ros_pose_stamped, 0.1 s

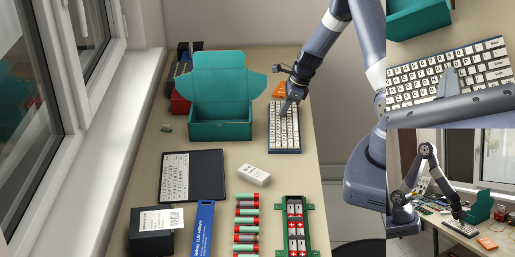R 459 -150 46, 36 14 -92, 38 -92 1, 0. Base. Camera -133 1373 1057, 45 -71 -54, -87 -48 -9
pose: {position: {x: 0.4590, y: -0.1496, z: 0.0459}, orientation: {x: -0.961, y: -0.191, z: -0.196, w: 0.036}}
gripper: {position: 0.0000}
base: {forward: 0.0000, left: 0.0000, turn_left: 0.000}

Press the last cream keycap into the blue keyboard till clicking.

pose: {position: {x: 0.4587, y: -0.1504, z: 0.0445}, orientation: {x: -0.961, y: -0.190, z: -0.196, w: 0.036}}
base: {forward: 0.0000, left: 0.0001, turn_left: 0.000}
